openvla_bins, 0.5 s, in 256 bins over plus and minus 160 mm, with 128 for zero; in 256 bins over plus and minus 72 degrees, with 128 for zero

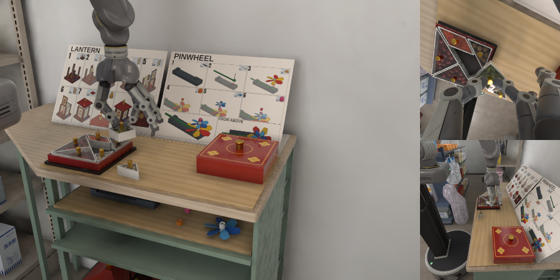R -247 -55 1072, -2 92 39, 100 4 -4, 9, tips 0 -17 176, 30 101 173, 0 15 178, -30 99 175. Camera 480, 0 -93 -37

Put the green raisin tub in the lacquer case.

85 142 138 127 154 142 0 128 128 128 128 123 130 128 128 128 128 125 129
